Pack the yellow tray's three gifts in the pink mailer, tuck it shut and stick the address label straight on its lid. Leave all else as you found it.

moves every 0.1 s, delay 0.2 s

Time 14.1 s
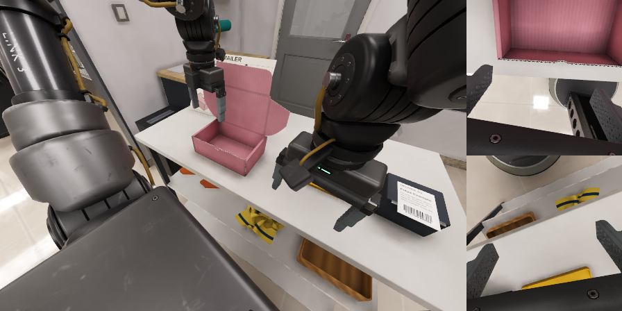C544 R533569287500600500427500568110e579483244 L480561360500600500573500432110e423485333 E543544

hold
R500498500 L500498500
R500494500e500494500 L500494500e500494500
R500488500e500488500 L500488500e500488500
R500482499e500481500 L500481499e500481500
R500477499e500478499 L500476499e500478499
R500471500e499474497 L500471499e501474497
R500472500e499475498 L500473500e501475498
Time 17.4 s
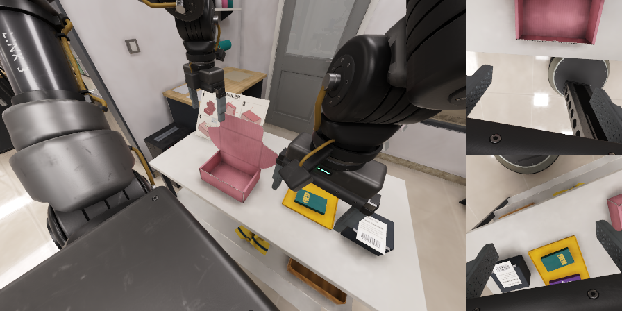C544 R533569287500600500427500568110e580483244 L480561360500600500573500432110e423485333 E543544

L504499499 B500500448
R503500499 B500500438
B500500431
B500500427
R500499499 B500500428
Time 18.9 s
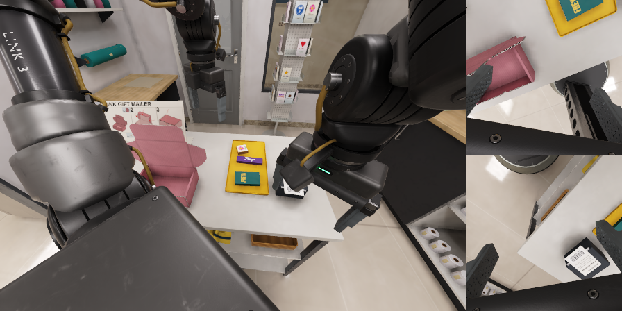C544 R533569287500600499427500568110e578483242 L480561360500600500573500432110e421485331 E543544

B447500500
R498498497 B440500500
B436500500
B438500499
B440500499
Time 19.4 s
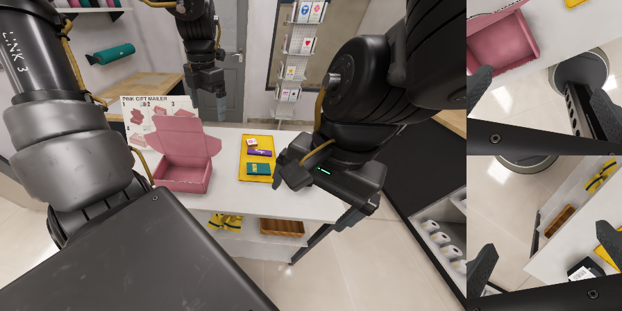C544 R533569287500600500427500568110e577483242 L480561360500600500573500432110e421485331 E543544

B447500499
B456500500
B467500500
B480500500
B493500501
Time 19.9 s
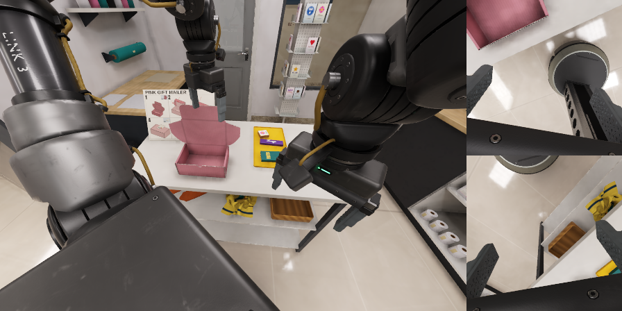C544 R533569287501600500427500568110e579483244 L481561360500600500573500432110e423485333 E543544

B501500507
B506500516
B510500527
L497500500 B513500536
L497500500 B516501546
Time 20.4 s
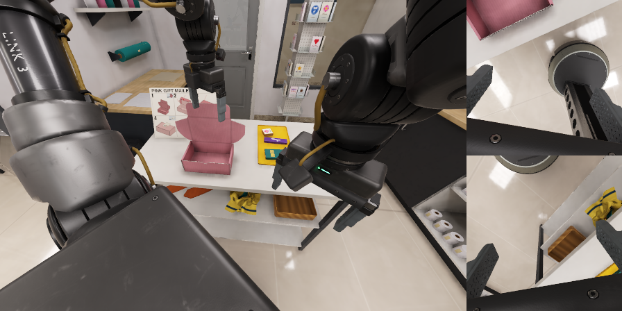C544 R533569287500600500427500568110e579483246 L480561360500600500573500432110e421485332 E543544

R499500501 B518501554
B521501561
L500500500 B524501566
B526502573
L499500500 B527502578
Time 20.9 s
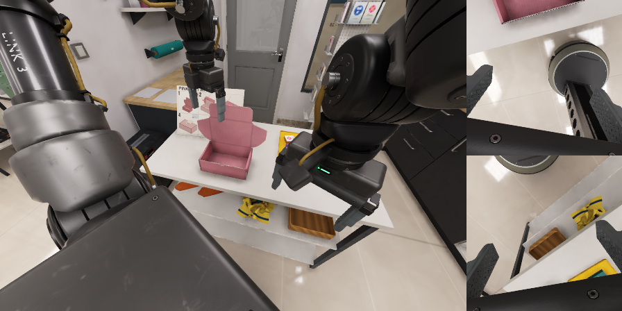C544 R533569287500600500427500568110e579483248 L480561360500600500573500432110e420485332 E543544

B527502580
B528502581
R499500500 B528502581
B528502580
B528502579
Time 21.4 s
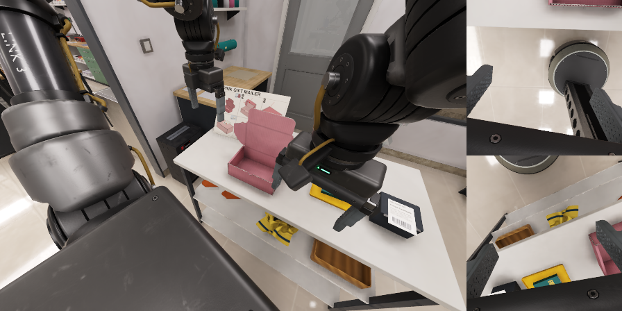C544 R533569287500600500427500568110e579483248 L480561360500600500573500432110e420485331 E543544

B526502575
B524502569
B522502562
B519501554
B516501546
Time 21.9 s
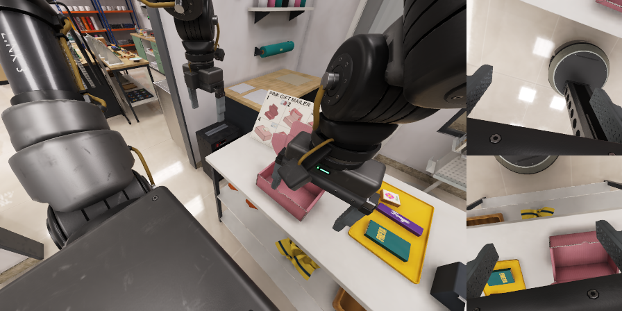C544 R533569287500600500427500568110e579483247 L480561360500600500573500432110e420485332 E543544

L501499499 B514501539
B511501530
R501500499 L501500500 B507501520
L501500499 B503501509
L501499498
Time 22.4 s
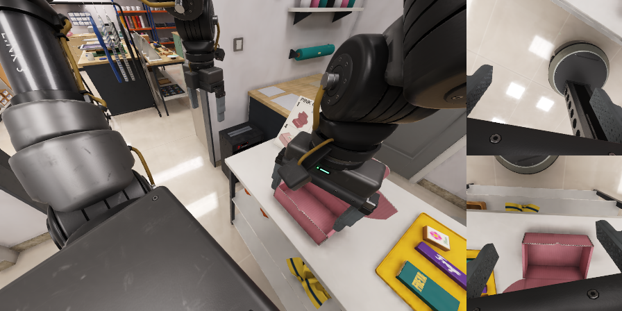C544 R533569287500600500427500568110e579483245 L480561360500600500573500432110e422485332 E543544

hold
hold
hold
hold
B500500500 E497500
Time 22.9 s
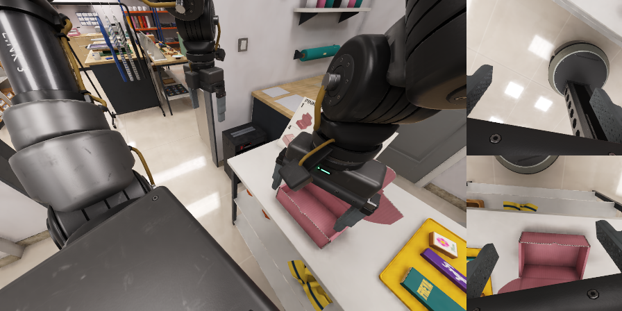C544 R533569287500600500427500568110e579483244 L480561360500600500573500432110e423485333 E543544

E480501
E452502
E418503
E388503
E365504
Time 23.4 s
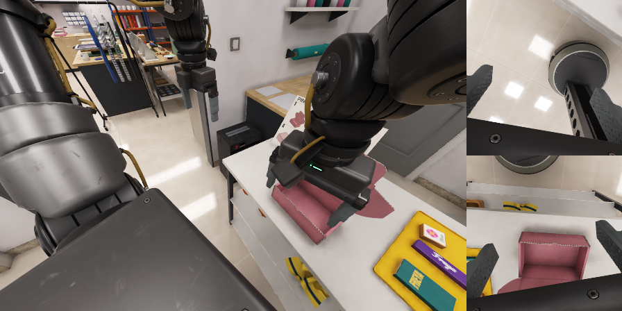C544 R526569291500600500420500560110e577483253 L466561357500600500580500440110e412485324 E536544

E353504
E352505
E363504
E386504
E418502
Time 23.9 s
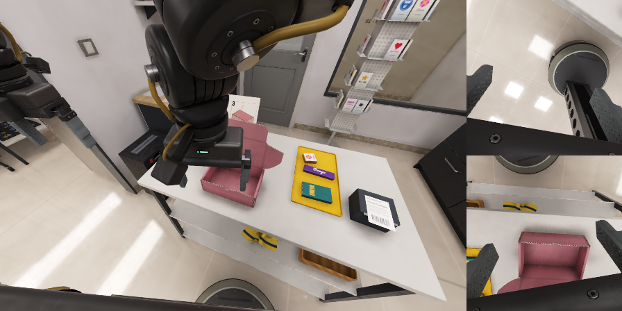C545 R479568293500600500400500491110e542483299 L390561303500600500600500508110e371484242 E495545

hold
hold
hold
hold
hold
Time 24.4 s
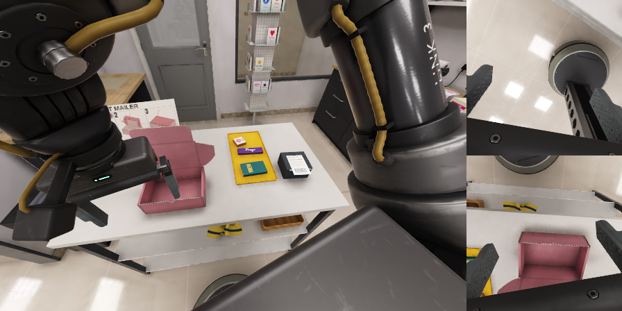C546 R458568282500600500410500457110e515483309 L371560260500600500590500543110e375484197 E475546

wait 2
R512513516500509500490
R523525532500518500500
R530533543500524500500
R531533545500524500500
R531533543500524500500
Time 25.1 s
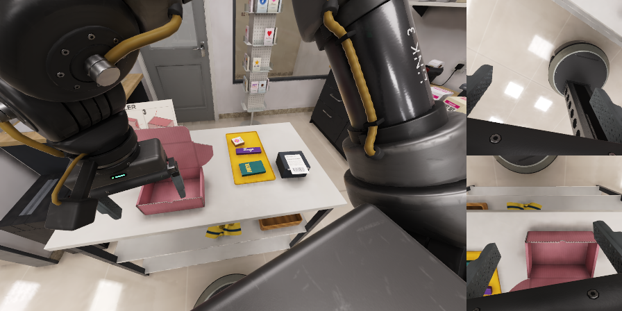C546 R464574290500600500404500471100e520488320 L371561260500600500590500543110e376484197 E474546

R530532541500524500500
R529532541500524500500
R530533543500524500500e529523528
R530533543500524500500
R531533543500524500500
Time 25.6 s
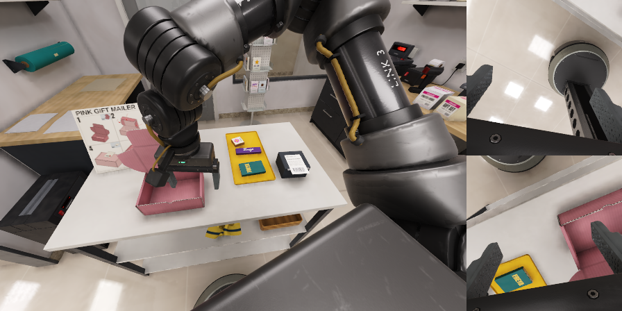C546 R478591311500600500401500512100e533500337 L371560260500600500590500543110e375484196 E474546

R530533542501524500500
R530533542501524500500
R530533542501524500500
R530533543500524500500
R530533543500524500500e530526512
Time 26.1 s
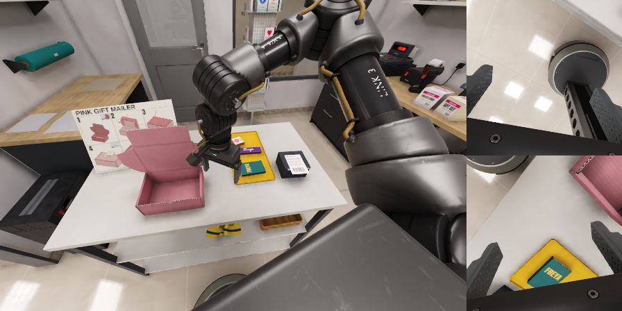C546 R493607332500600500414500551100e549514348 L371560260500600500590500543110e375484196 E474546

R530533543500524500500
R530532542501524500500
R530532542501524500500
R530532542501524499500
R530533543500524500500
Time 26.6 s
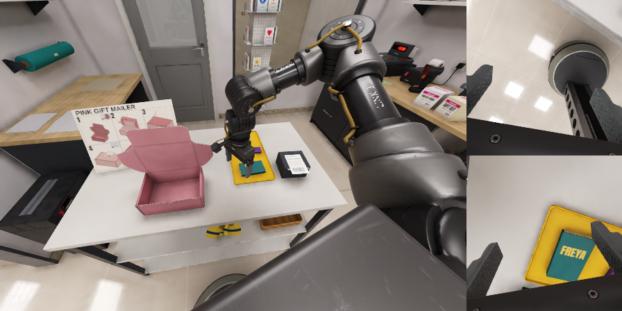C546 R508623353500600499442500581100e564527353 L371560260500600500590500543110e375484196 E474546

R530533542500524500500
R529531540501522500500
R519520527501515500500
hold
hold
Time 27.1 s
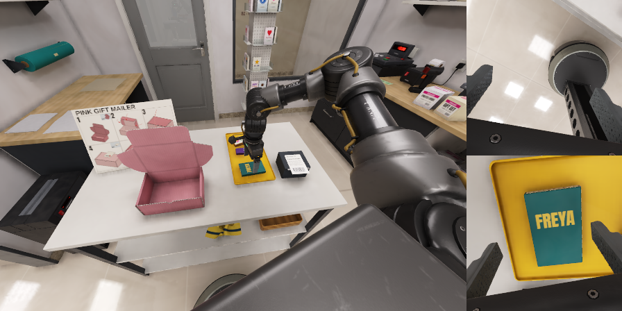C546 R522639373500600499478501597100e572539355 L371560260500600500590500543110e375484196 E474546

R498499499
hold
hold
R500508500
R500516500e501514502
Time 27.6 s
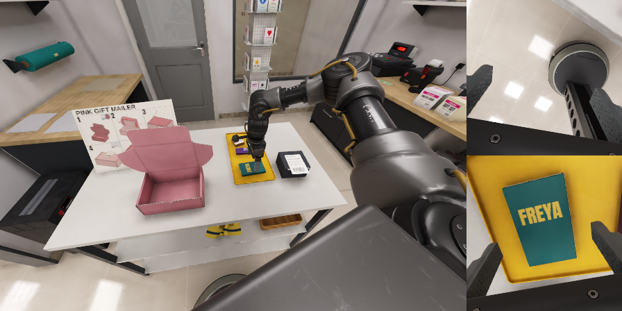C546 R523640374500600500480500598100e572540355 L371560260500600500590500543110e375484196 E474546

R500521499e498520503
R500521500
R500521500
R500520500
R500512500
